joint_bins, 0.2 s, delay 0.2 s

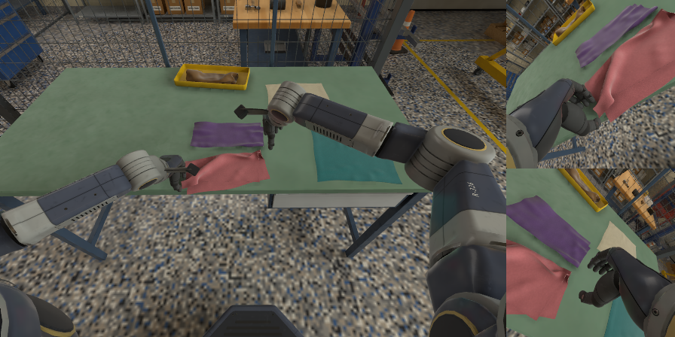R joints 19 79 -88 72 51 -66 55, 624 -51 947, -4 -1 -100, 100 8 -4, 52, tips 15 14 124, 21 80 126, 4 81 125, -13 81 122, -27 83 109. L joints 62 68 -104 103 34 -60 58, 509 228 873, 0 0 -100, -100 -4 0, 35, tips 15 -22 124, 21 -72 126, 4 -72 125, -12 -72 122, -28 -75 110. Torso joints 601. Base. Head 0 52. Camera 110 1 1455, 61 0 -79, 0 -100 0

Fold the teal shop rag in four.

128 128 128 128 128 128 128 137 128 128 128 128 128 128 128 128 128 128 128 128 128 128 128 115 138 138 120 142 125 124 137 128 128 128 128 128 128 128 128 128 128 128 128 128 128 128 128 128 128 128 128 128
